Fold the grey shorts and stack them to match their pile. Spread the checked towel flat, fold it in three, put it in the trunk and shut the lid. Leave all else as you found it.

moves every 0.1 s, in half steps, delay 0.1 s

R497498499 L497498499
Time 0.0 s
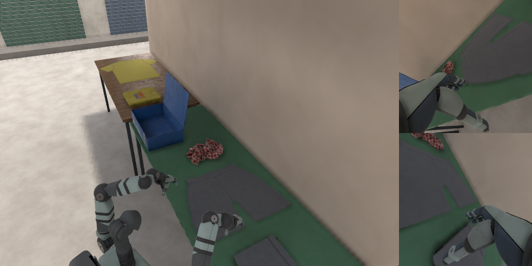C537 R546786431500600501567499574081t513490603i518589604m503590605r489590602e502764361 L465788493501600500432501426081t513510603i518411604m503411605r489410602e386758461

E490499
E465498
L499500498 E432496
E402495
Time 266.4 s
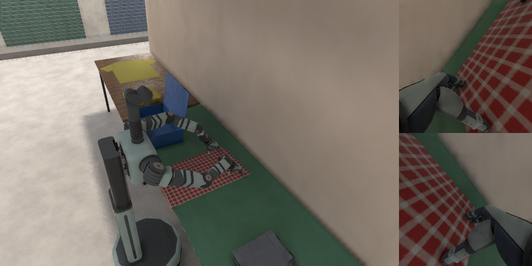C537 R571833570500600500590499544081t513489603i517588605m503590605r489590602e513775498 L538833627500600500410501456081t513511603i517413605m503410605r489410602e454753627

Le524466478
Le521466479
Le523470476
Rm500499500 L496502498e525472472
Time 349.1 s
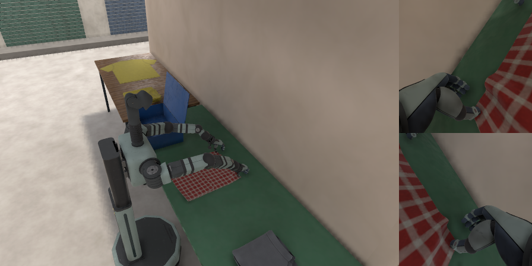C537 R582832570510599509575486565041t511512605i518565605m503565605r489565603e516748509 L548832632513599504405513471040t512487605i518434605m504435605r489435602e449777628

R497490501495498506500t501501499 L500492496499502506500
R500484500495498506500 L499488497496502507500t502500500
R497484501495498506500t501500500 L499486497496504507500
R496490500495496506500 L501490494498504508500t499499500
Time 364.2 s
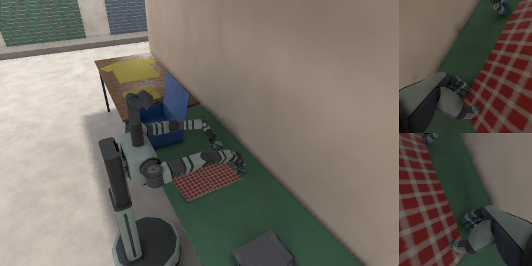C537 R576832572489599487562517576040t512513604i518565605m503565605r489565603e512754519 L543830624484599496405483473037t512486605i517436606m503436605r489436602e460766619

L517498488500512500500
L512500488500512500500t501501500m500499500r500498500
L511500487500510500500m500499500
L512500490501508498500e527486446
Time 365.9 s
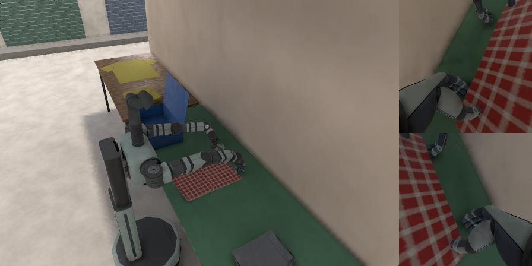C537 R576832572489599487562517576040t512513604i518565605m503565605r489565603e512754519 L545832619483598497403482485040t513487605i517435606m503434605r489434602e464767613

hold
L493498496
hold
L491496496
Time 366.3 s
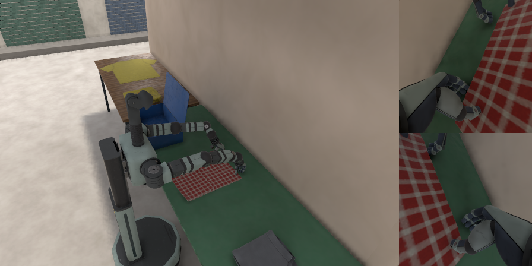C537 R576832572489599487562517576040t512513604i518565605m503565605r489565603e512754519 L545832619483598497403482485040t513487605i517435606m503434605r489434602e463767614

L489494495
L487492496
L488492496
L489494495
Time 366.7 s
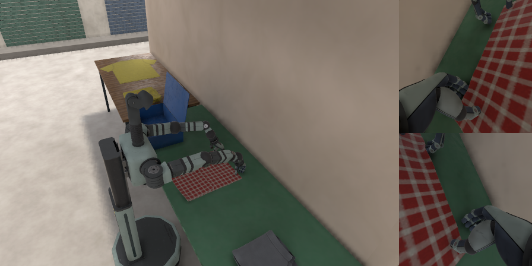C537 R576831572489599487562517576040t512513604i518565605m503565605r489565603e512754519 L544831619483598497403482485040t513487605i517435606m503434605r489434602e461768616

L490494493
L489496495
L489496495
L489498495
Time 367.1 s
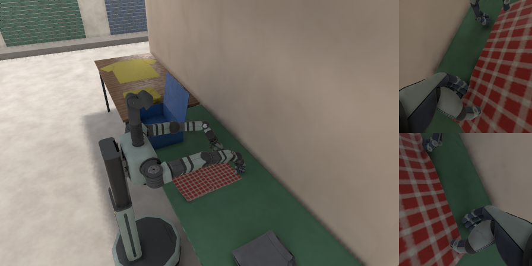C537 R576832572489599487562517576040t512513604i518565605m503565605r489565603e512754519 L542830618483598497403482485040t513487605i517435606m503434605r489434602e460769618

L489500495
L491502496
L493502496
hold
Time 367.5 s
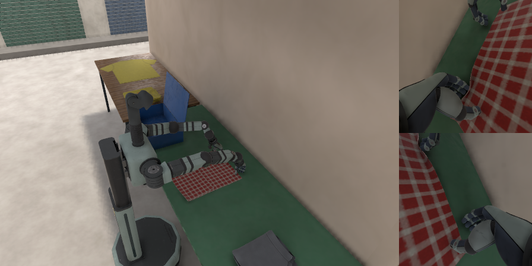C537 R576831572489599487562517576040t512513604i518565605m503565605r489565603e512754519 L541831617483598497403482485040t513487605i517435606m503434605r489434602e459770619

hold
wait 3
L499498497
hold
hold
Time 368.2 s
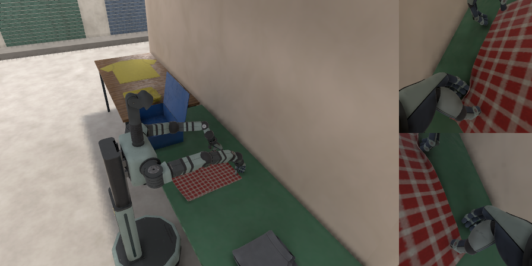C537 R576832572489599487562517576040t512513604i518565605m503565605r489565603e512754519 L541831617483598497403482485040t513487605i517435606m503434605r489434602e459770619

hold
L495498502501498498500t500499500r500501500
L491500505501494498500t500498500i500501500m500501500r500502500
L489500508502490496500t500495500i500503500r500505500
L490500511500488496500t500499500i500502500r500501500
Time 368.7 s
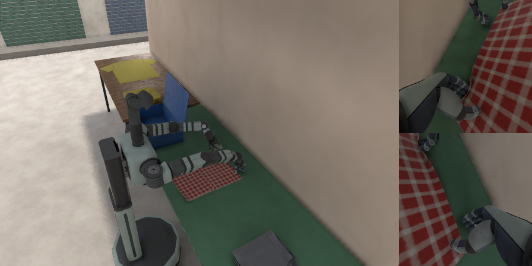C537 R576832572489599487562517576040t512513604i518565605m503565605r489565603e512754519 L541831618483599497403483483039t513487605i517435606m503435605r489434602e458770620

L489500513500486496500t500497500i500502500m500501500r500503500
L488502514503486495500t500499500i500502500m500502500r500501500
L488500516503488495500t500498500m500501500r500503500
L487500518503488495500t500494499i500505499m500502500r500505500
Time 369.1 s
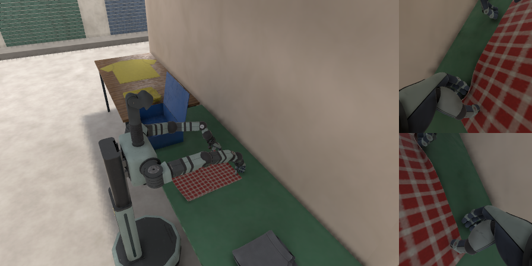C537 R576831572489599487562517576040t512513604i518565605m503565605r489565603e512754519 L540831621487599496405487473034t513484605i517437606m503436605r489438602e455773624

L487500518501490494500t500499500i500501500m500503500r500501500
L488502516503490495500t500497500i500503500m500501500r500502500
L494500513502490496500t500501500i501500500m500501500r500499500
L496500507502490496500t500498500i500502500m500504500r500501500
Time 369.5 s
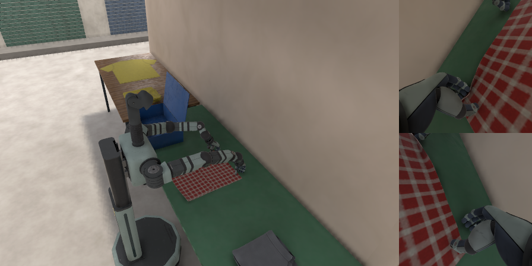C537 R576831572489599487562517576040t512513604i518565605m503565605r489565603e512754519 L537832625492600497407491465028t513480604i517441605m503439605r489441602e451775627

L500500504502494496500t500497500i500502500m500501500r500504500
L501500503502498496500t500490498i500506499m500502499r500505500
L502498501502500496500t500499500i500503500m500502500r500503500
L503498499502500496500t500498500i500504500m500504500r500503500
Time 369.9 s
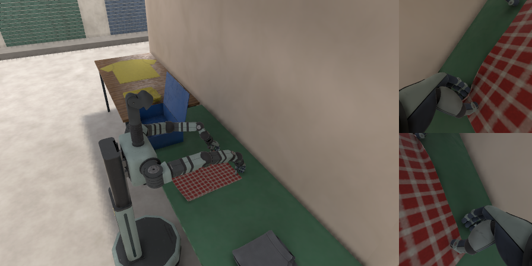C537 R576832572489599487562517576040t512513604i518565605m503565605r489565603e512754519 L538832627494600498408494461020t513475604i518445605m503441605r489445602e450775628

L503498499502500496500t500499501i500503501m500504501r500503500
L502498501i500505500m500504500r500504500
L502498501501500498500t500497500i500504500m500505500r500504500
L502498501501500498500t499496500i500505500m500505500r500505500
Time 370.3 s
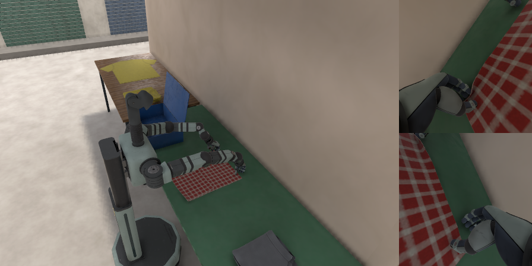C537 R576832572489599487562517576040t512513604i518565605m503565605r489565603e512754519 L539832627496600499408496461015t513474604i518448606m503445605r489448602e450776628

L503498499t499496500m500505500
L503498499501500498500t500496500i500504500m500505500r500504500
L503498499t500496500i500507499m500505500r500506500
L500498500499500497500t500495500m500505500r500506500
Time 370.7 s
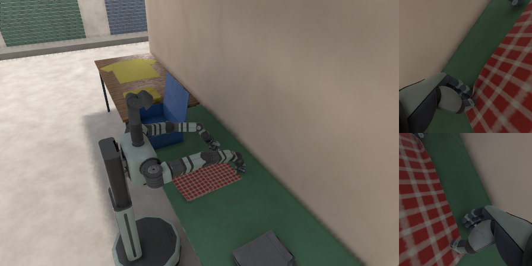C537 R576832572489599487562517576040t512513604i518565605m503565605r489565603e512754519 L540832627497600499408497461004t513470604i518453606m503452605r489453603e450775628

Li500506499m500505500r500506499
Lt500495500i500505499m500506500r500505499
Lt500494500m500506500
Lt500492499i499505498m500506499
